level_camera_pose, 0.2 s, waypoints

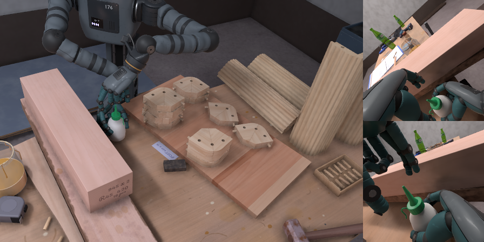R -137 873 898, 49 50 -71, -82 0 -57, 47, tips 20 14 124, 25 74 125, 8 79 125, -10 44 56, -22 42 51. L -143 762 907, 0 100 0, 81 0 58, 76, tips 12 -2 126, 21 -95 127, 4 -91 127, -10 -37 83, -19 -33 66. Camera 921, 7 67 74, 99 -10 0
R466718474549550429418500443047t500500500i500500500m500500500r500500500l500500500 L464691477500600500581500558076t500500500i500500500m500500500r500500500l500500500

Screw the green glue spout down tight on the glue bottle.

R466720475549552430418500443032t492532492i497486497m498485496r500499499 L464691477500600500581500558096t503514497i500491498m500485498r498437540l491436541
